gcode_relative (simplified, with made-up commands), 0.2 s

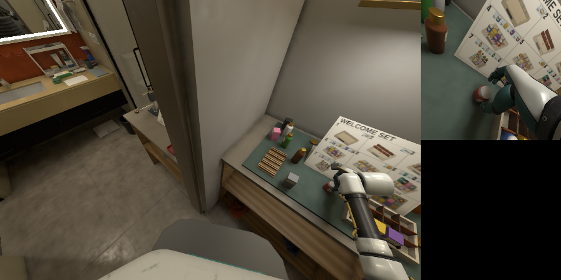R 466 -517 80, 0 0 -100, 86 -50 0, 57, tips 15 10 124, 24 82 125, 7 83 125, -10 40 66, -22 40 59. Base. Camera 68 10 719, 65 13 -75, 20 -98 0

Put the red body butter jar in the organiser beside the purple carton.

G91 G1 X0.6 Y-0.1 Z-12.3 A0.0 B0.0 C0.0 S57.7
